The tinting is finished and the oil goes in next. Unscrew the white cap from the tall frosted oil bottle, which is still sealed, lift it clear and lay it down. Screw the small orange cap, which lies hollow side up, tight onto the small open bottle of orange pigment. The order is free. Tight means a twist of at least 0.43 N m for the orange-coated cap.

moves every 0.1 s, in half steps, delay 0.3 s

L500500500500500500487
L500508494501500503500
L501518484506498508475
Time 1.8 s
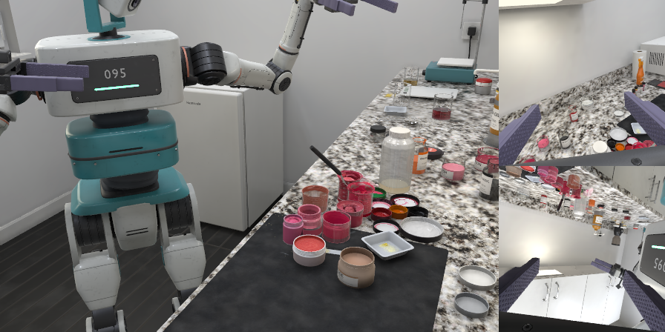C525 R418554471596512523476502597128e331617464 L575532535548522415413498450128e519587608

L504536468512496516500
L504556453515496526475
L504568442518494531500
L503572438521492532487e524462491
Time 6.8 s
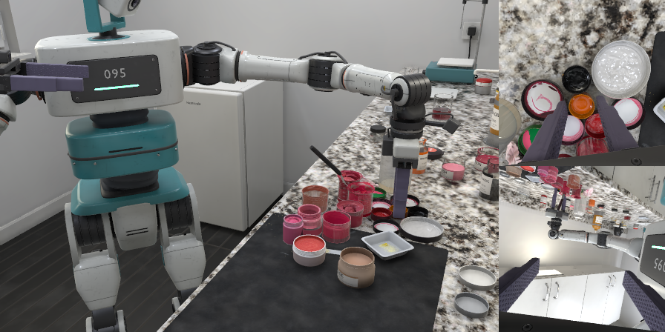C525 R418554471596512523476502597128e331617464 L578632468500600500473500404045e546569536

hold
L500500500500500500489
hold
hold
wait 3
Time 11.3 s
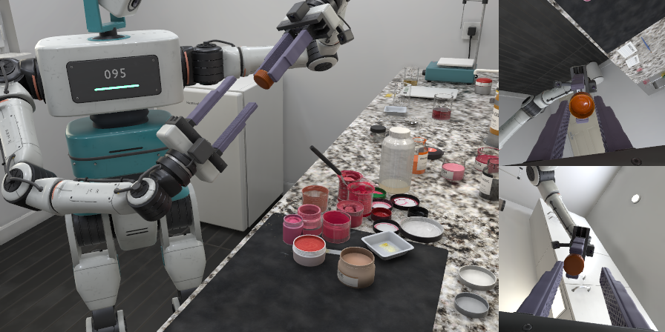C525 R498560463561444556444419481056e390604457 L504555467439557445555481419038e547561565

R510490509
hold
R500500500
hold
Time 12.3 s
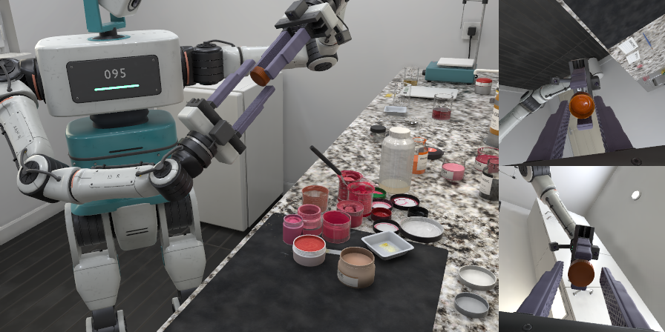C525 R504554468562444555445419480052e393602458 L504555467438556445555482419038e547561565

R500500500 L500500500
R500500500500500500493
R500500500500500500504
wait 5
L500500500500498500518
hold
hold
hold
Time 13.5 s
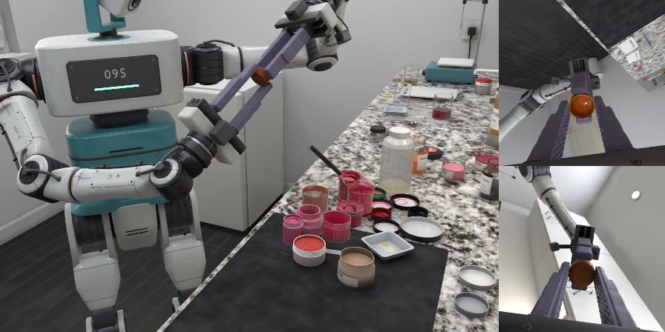C525 R504554468562444556445419480038e393602458 L504555467438556445556482419038e547561565

hold
hold
hold
hold
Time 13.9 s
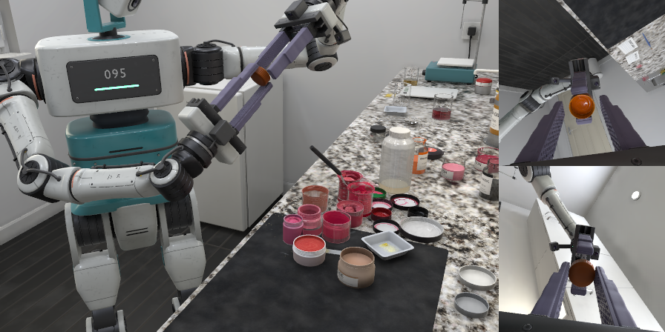C525 R504554468562444555445419480038e393602458 L504555467438556445556482419056e547561565

L508494507
R498500499500502500500 L520488517499502497503
R494502500494506505500 L535488528492504491500
R487502500489510509500 L547494536486504485504
R480502502481514513500 L557506539481506475500
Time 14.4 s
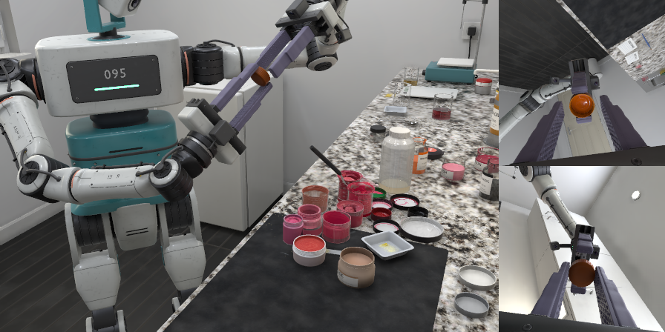C525 R504554468562444555445419481038e393602458 L506554469438556445555481419056e547561566

R474504502476520516500 L563520541477510467500
R470506501475522519500 L565528541475512465500
R470506501472520521500 L565530541475512465503e476506562
R470506501471518520500 L566530542476510463500e476512555
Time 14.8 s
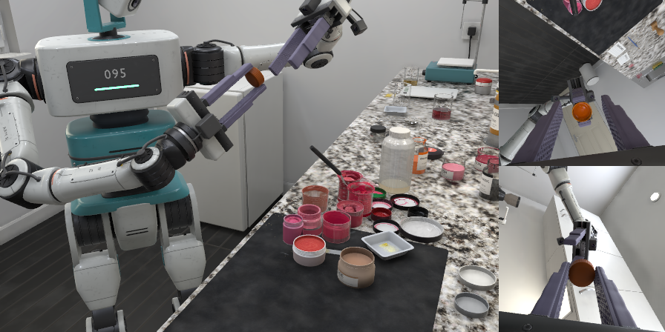C525 R500555468573458553451413498038e380602451 L518555477446558439546460421060e544561577

R470506501471518520500 L567530540477510461500
R468506500470518522500 L566530542479510460500
R466506500472516523500 L566530542480510458504
R466506500472514523500 L566532542482510459500
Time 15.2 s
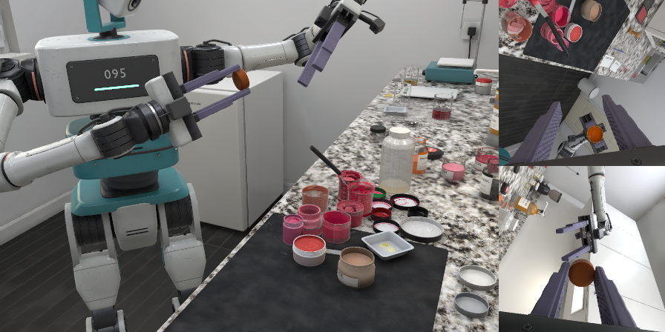C525 R493557468586482547467409524038e363589442 L533561487457559432525435428063e538562591

R466506500469514524500 L566532544484508459500
R467506498469512524500 L566530544484508459500
R465506497469512524500 L564530543486508458503e475526528
R465506497469510526500 L565534541489508457500e478524522
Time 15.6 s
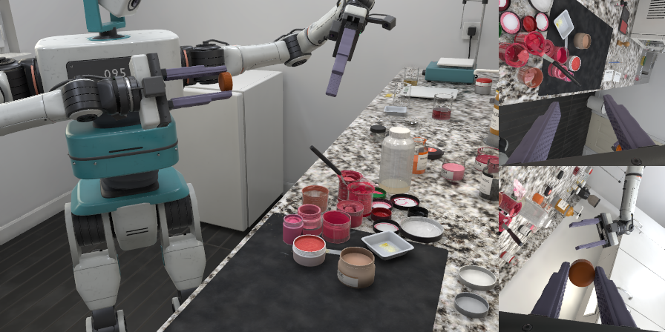C525 R486558468592507537488413547038e349563437 L548569496471560426497422438067e531565601

R465506499469510526500 L565536541489510457500e476522524
R463506499469508526500 L565536541490510457500e479520519
R463504497470508528500e486388565 L565534541492508458500e480524517
R463504497470506528500e493398569 L565536541493508456500e479526514
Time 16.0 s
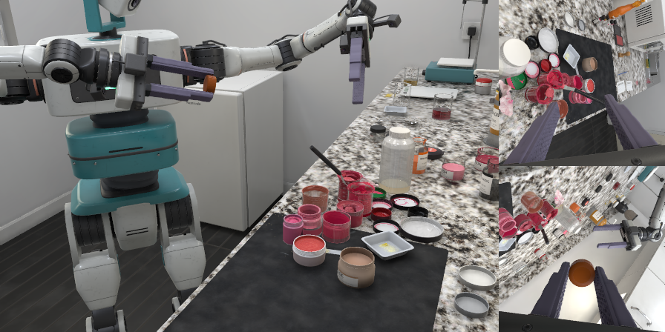C525 R478560467592532525508426567038e341534445 L562576506485559421467422448070e525570607

R463504499470506528500e495416568 L563538541495508455503e481528513
R461504498472506529500e497432564 L563540539497508455500
R459504496472504529500e502442561 L562542536497508455500
R459506496471502531500e505452556 L562544536500508454500
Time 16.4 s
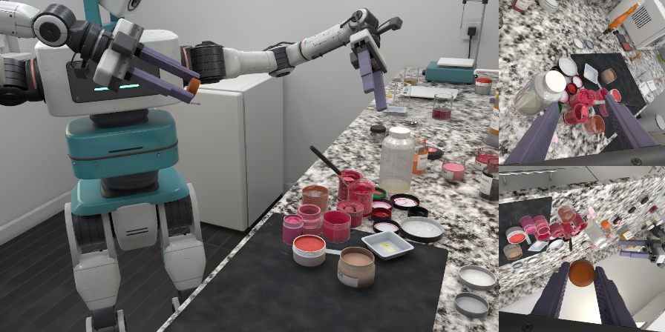C525 R469561467583554510525446580038e338512459 L577584515499557418439435455070e521576610

R459504497473502531500 L562544536502508454500
R459502497475502532500 L559546533502508454500
R459502497475500532500e514474534 L557548531502508454500
R458502499478500531500e516486516 L556548528504508455500
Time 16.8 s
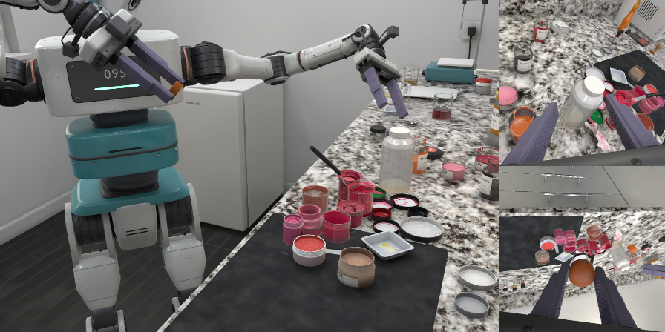C525 R460562466569572494537472589038e339501472 L591594523513554417418460460073e518582610

R463502499480500529500e516496501 L550546526507506458500
R471500497485500522500e516500497 L538536520506504468500
R482500498491500514500e511500499 L525522512502504480500
R492500499496500507500e506498500 L513510506
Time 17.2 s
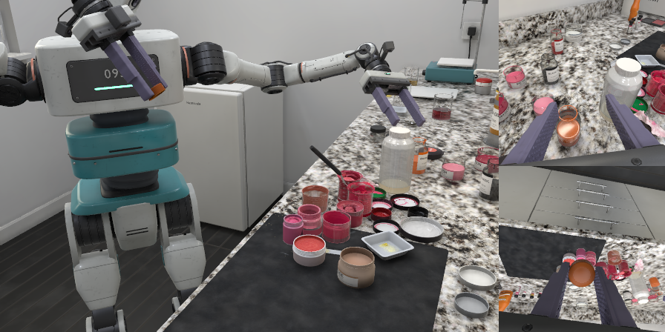C525 R451562465550584480541497591038e342498476 L603605530526550417407491465073e516589609

hold
hold
hold
hold
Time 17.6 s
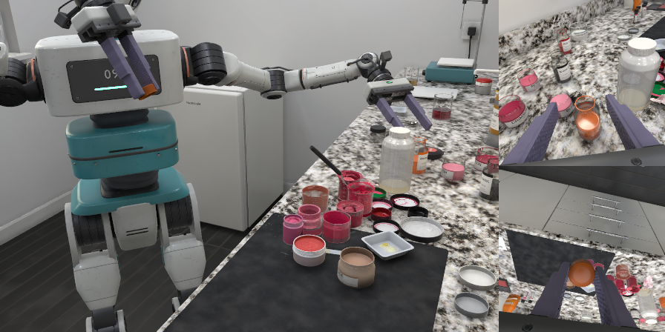C525 R448562465544587476541504591038e344497476 L606608531529548417406500467073e517591608

L500514494
L500532487501500498500
L503552478
L507566473e503526484
L508564475e504526482
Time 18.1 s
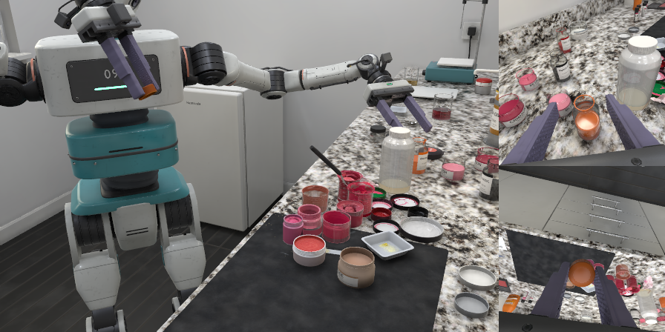C525 R448562465544587476541504591038e344497476 L606611530529548417406500467073e516592608

L507554479e505520485
L505536485e504512489
L502520492e502506492
L501508498e501502498
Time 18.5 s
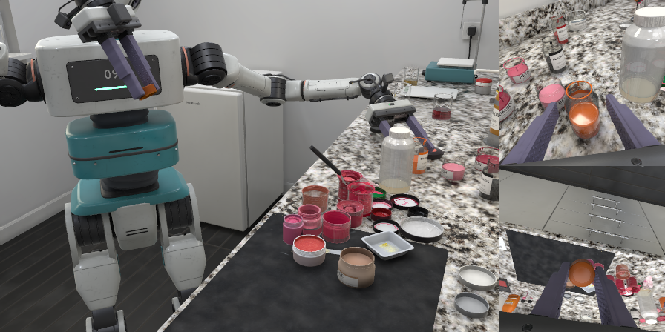C525 R448562465544587476541504591038e343498476 L608625524529548417406500467073e517598604

L500502500
hold
L500498500500500500469
L500500500
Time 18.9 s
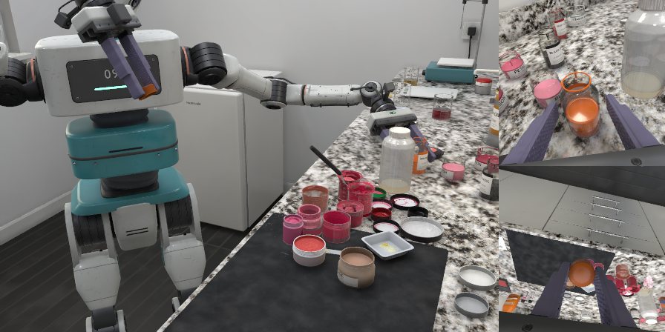C525 R448562465544587476541504591038e344498476 L608627523529548417406500467073e517599603

hold
hold
hold
hold
L500500500500500500492
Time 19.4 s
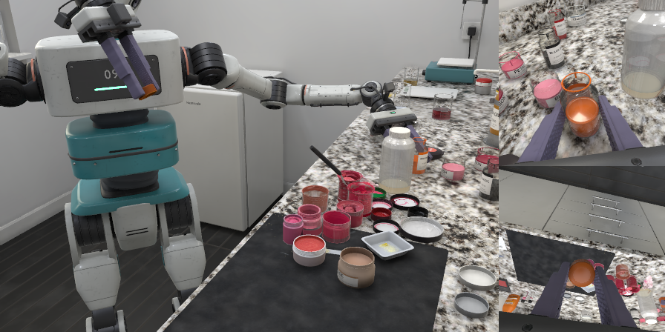C525 R448562465544587476541504591038e344498476 L608627523529548417406500467049e517599603

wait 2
L500490500
L500476500
L500462500
L500454500
L501458498
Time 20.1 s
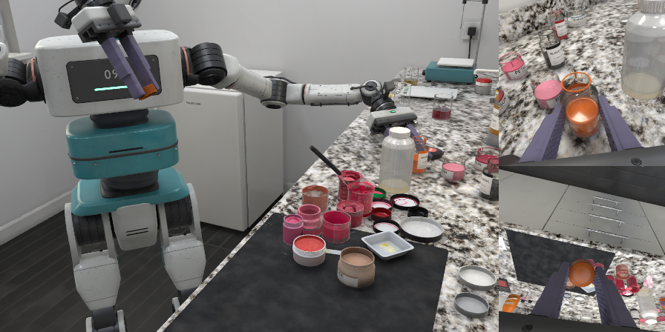C525 R448562465544587476541504591038e344498476 L608625523529548417406500467049e518597604

L501472498
L500486500
hold
hold
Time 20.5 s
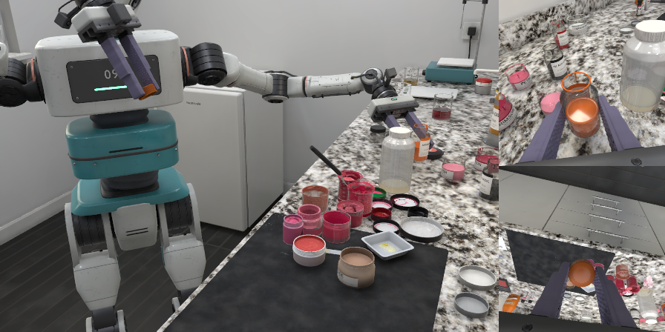C525 R448562465544587476541504591038e344498476 L608617523529548418406500467049e519594605

hold
R501502498497492503500 L482498498500506500500e493506502
R503506499494482506500 L459494497500512500500e487508507
R503508499488470511500 L431488493500520500500e479508512
R503510497485460514500 L407484489500530500500e476506516
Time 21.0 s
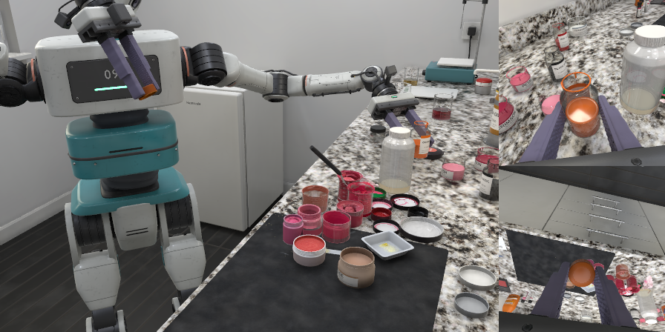C525 R448562465544587476540505592038e344498476 L608616523529548417405500467049e518594605

R505512497483454515500 L393484487500534500500e476506516
R505512497482450517500 L388484483499536502500e477506514
R505512497482448517500 L385484478499538502500e482504511
R505514497482448517500 L384486474500538500500e485504508
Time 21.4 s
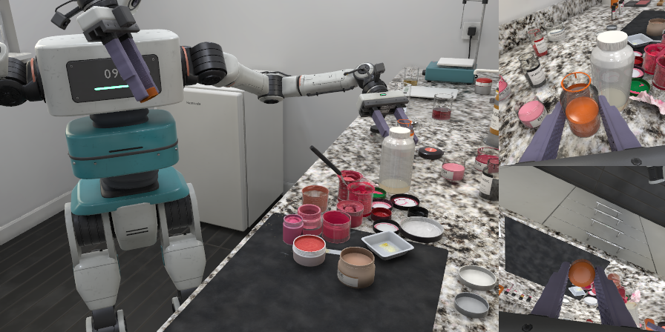C525 R449564465542588479514516598038e347500471 L591613521514548414401501484049e513596609

R504514495483448515500 L386486468500536500500e489502507
R505512497484448516500 L389486465499534502500e495502503
R505510497485448514500 L391488461499534502500e500502500
R506512495485446514500 L393490460499534502500e505500497
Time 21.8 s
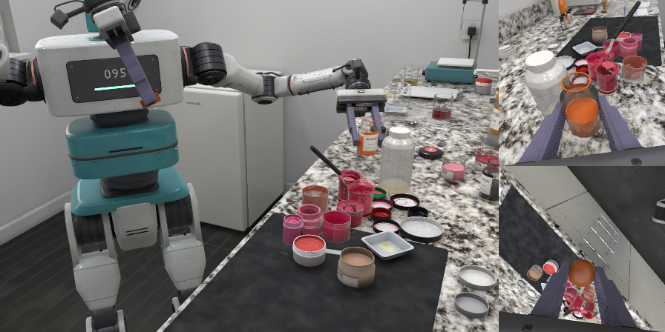C525 R450567464537591482472529592038e351505465 L566610516490549413401501511049e509596611

R505514497485446514500 L394490456500532500500e511500493
R505512497485446514500 L396490452500530500500e516498488
R503512497488446513500 L398492451499530502500e524496484
R505512497488446513500 L400492452499530502500e533492481
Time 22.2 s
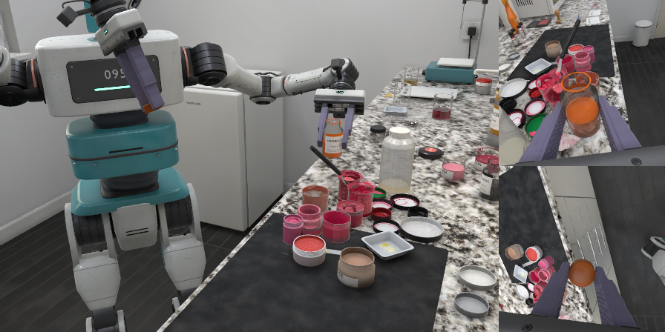C525 R451569463533593486435533568038e355509460 L541608508469549419407500536049e509597611

R506512495488446511500 L403492448500530500500e541490475
R505512497488446511500 L404494446498528499500e546488466
R505512497490446512500 L404494446498528499500e554478461
R505512497490444512500 L406494447499528502500e563468453
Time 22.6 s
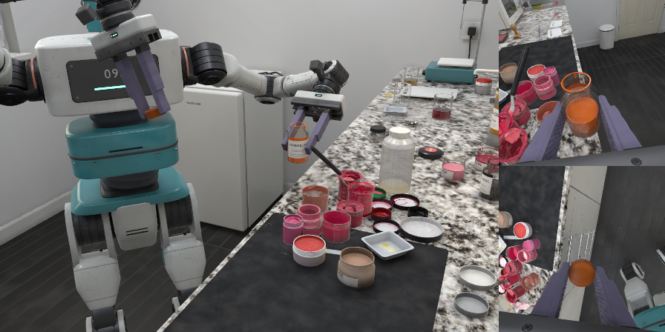C525 R452572463529595490410530532038e359513456 L518606497450549428418500557049e517595606

R504512495491444510500 L406494445499526502500
R503512497491444508500 L409494444500526500500e575428427
R505512497491444508500 L409494444498526499500e576398411
R506514495491444508500 L409496444498526499500e569390394
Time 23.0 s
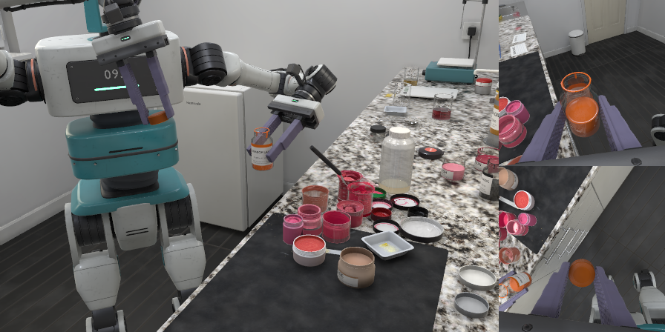C525 R453575462524597494403523489038e364518452 L497605485436549441432500573049e530587595

R505512497493444508500 L409498444500526500500e554402375
R505512497493444508500e511510497 L409496442499526502500e537424363
R505514497494446506500e519518493 L412496445497524501500
R505516497496450505500 L417496451497522501500
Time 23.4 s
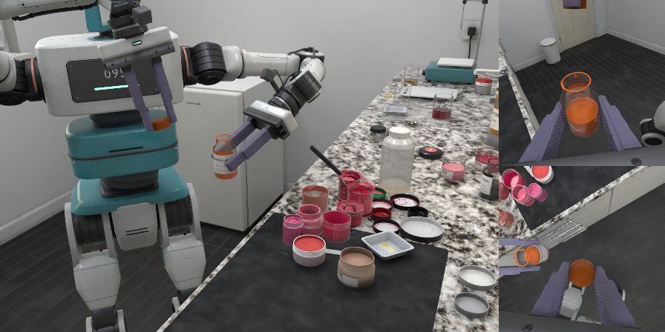C525 R454578461520598497416516448038e368523450 L476604473425549456449500586049e546565572

R503522497497462503500 L441496460498516499500
R501526498497476501500 L462496473500510500500
R501524503497488501500 L481496488
R501518503 L495498494497500501500
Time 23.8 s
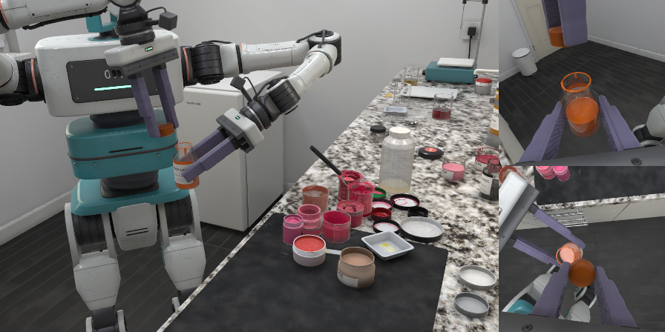C525 R455581460515599501442510419038e372528448 L457604462418549471466500594049e547555545

R500510500
hold
hold
hold
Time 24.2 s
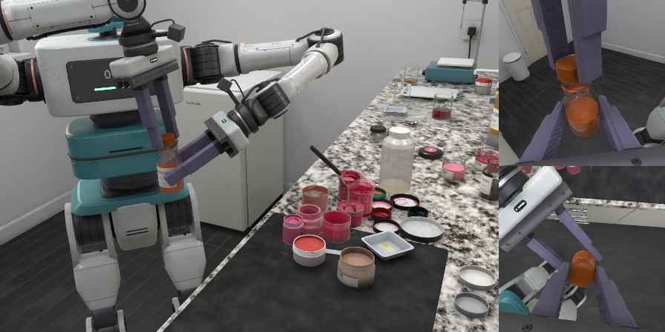C525 R456586461515599501449508414038e372530447 L453603460417548473469500595049e547555541

R499504502
R497510501
R498510499
R502506501
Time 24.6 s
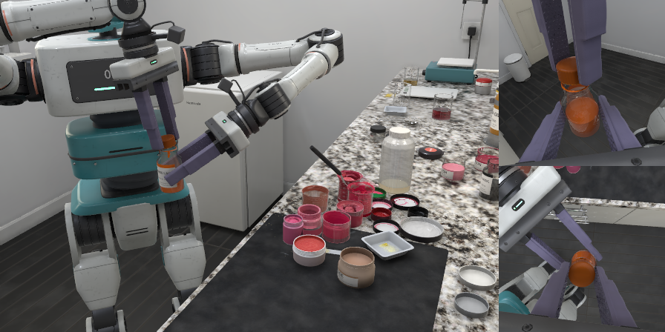C525 R455586461515599501449508414038e372530447 L453603459417548473469500595049e547555541

R506504502
R508504501
R508504501501500503500
R506504502501500504500
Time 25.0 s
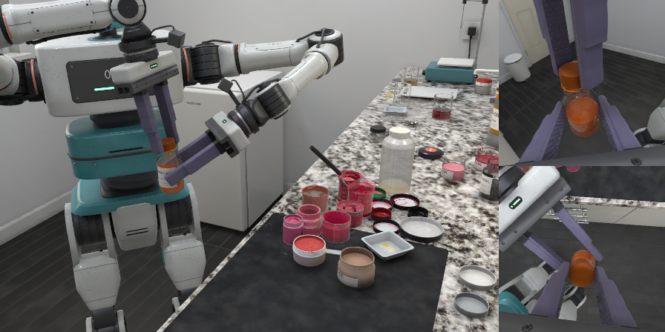C525 R456588461515599501449508415038e372530447 L453603459417548473469500595049e547555541

R506504502499500510500
R504504501499500516500
R501504503499500516500
R499502502499500510500
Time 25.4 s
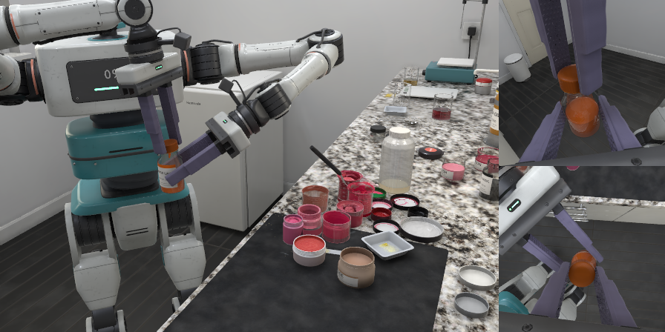C525 R457589460509600501448505415038e377530448 L454603460417548473469500595049e547555542

R496502501501500504500
hold
R498502499500500500500
hold
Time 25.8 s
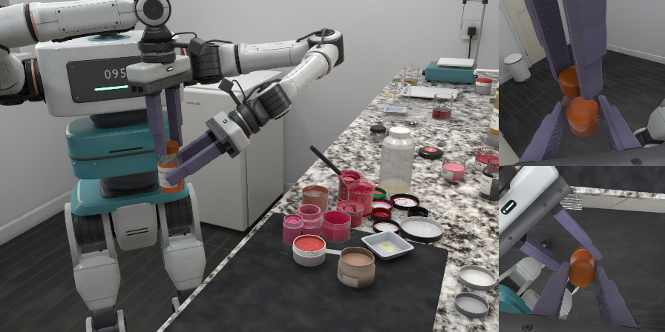C525 R456589461500600500448500415038e382530450 L453603460417548473469500595049e547555541

hold
hold
R500502500
R500504500
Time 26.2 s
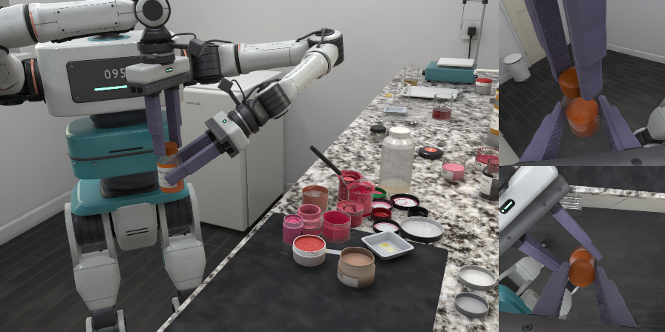C525 R456590460500600500448500415038e382530450 L453603460417548473469500595049e547555541

R500504500500520500500
R499502502500558500500
R499500502502582501500 L500498500500500500500
R499500502502588501500
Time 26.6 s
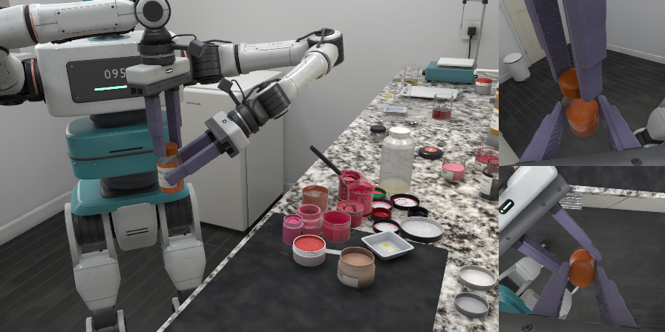C525 R456590460500600500443500418038e382530450 L453603460417548473469500595049e547555541

R500500500502590501500
R500502500500590500500
R499502502500590500500
R499502502500590500500
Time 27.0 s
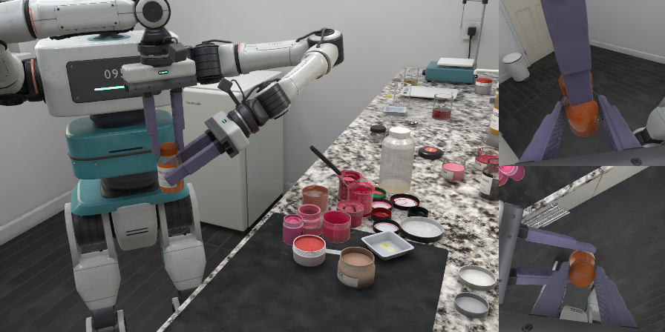C525 R456590460500600500404500471038e382526452 L453603460417549473469500595049e547555541

R499502502500590500500
R500502500500592500500
R500502500500592500500
R500502500500590500500
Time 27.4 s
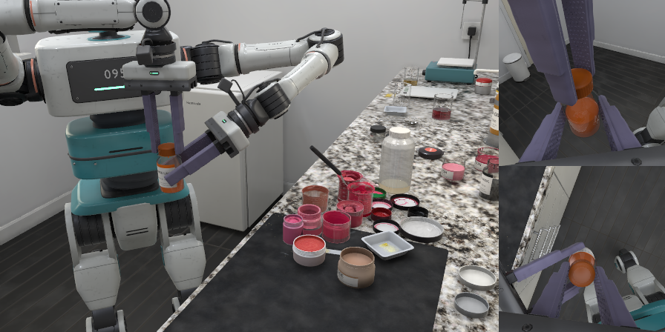C525 R456590460500600500408500539038e381522454 L453603460417549473469500595049e547555541

R500504500500590500500
R500504500500590500500
R500504500500590500500
R500504500500590500500
